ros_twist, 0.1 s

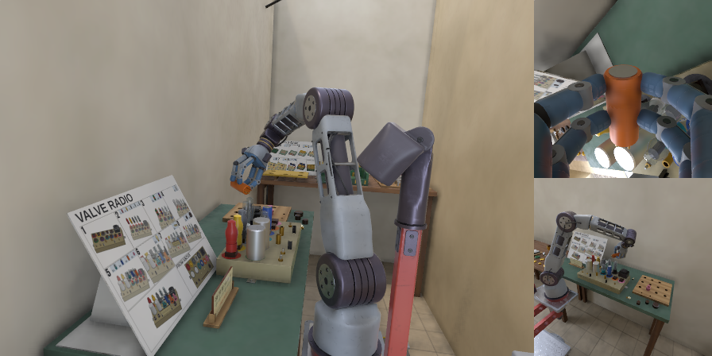R 675 -355 198, 42 49 -76, -40 -65 -64, 25, tips 18 -20 146, 18 21 146, -18 20 146, -18 -19 145. Base. Camera 406 777 426, 15 -97 -18, -99 -16 4

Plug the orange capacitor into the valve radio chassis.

twist: {linear: {x: -0.139, y: -0.062, z: 0.020}, angular: {x: -0.12, y: -1.15, z: 0.39}}
gripper: {position: 0.010}
thumb: {thumb_x: 0.000, thumb_y: 0.000, thumb_z: 0.000}
index: {index_x: 0.000, index_y: 0.000, index_z: 0.000}
middle: {middle_x: 0.000, middle_y: 0.000, middle_z: 0.000}
ring: {ring_x: 0.000, ring_y: 0.000, ring_z: 0.000}
cmd_vel: {linear: {x: 0.000, y: 0.000}, angular: {z: 0.00}}
